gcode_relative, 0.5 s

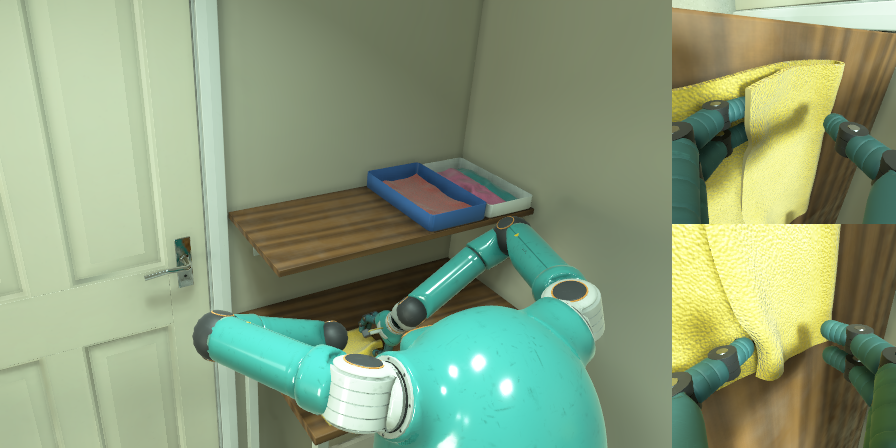R 507 -115 37, 62 3 -78, 78 1 62, 54, tips 0 -33 145, 12 37 147, -12 39 147. L 506 86 37, 62 -4 -78, 78 0 62, 55, tips 0 41 146, 12 -31 147, -12 -32 147. Base. Camera -593 653 1069, 77 -45 -46, -49 -87 4

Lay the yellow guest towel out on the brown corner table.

T1 G91 G1 X0.0 Y0.0 Z0.0 A0.0 B0.0 C0.0 S78.8
T1 M100 (thumb) 0.0 -10.6 0.0
T2 G91 G1 X0.0 Y0.0 Z0.0 A0.0 B0.0 C0.0 S75.3
T2 M100 (index) 0.0 -11.5 -0.4
T2 M100 (middle) 0.0 -9.6 -0.1
